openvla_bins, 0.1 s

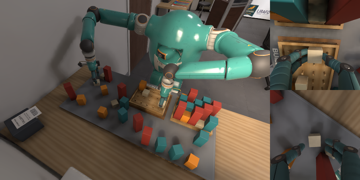R -268 -82 858, -2 68 73, -16 -72 67, 54, tips 0 -36 145, 12 35 146, -12 35 146. L 162 73 741, -1 68 74, -42 66 -62, 32, tips 0 25 145, 12 -25 147, -12 -25 147. Base. Camera 1406, 2 -68 -73

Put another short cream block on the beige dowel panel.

128 128 128 128 128 128 110 128 128 128 128 128 128 128 128 128 128 129 129 128 128 128 35 128 128 128 128 128 128 128 128 128 128 128 128
